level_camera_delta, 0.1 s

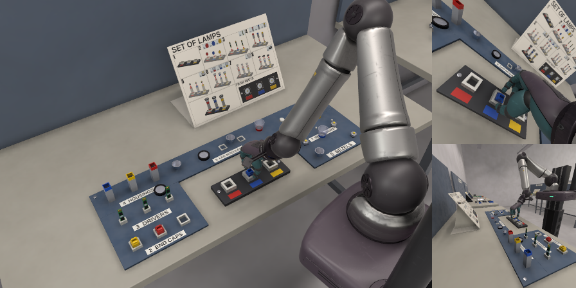R 78 926 820, -2 100 2, -55 -3 84, 18, tips 15 23 125, 15 70 125, 6 42 70, -10 40 62, -22 41 55. Camera 962, -2 70 71, 100 3 0

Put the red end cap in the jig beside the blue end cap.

R499488500t500500500i500500500m500500502r500500501l501498503
